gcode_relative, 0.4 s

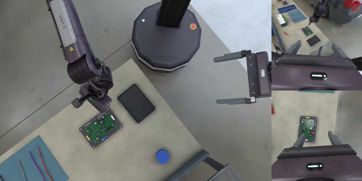R 621 -316 949, 44 -26 -86, -56 -83 -4, 80. L 496 83 1179, 14 -82 -56, -99 -14 -5, 110. Camera 623 -134 1773, -11 -3 -99, -13 99 -1

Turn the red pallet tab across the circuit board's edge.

M2
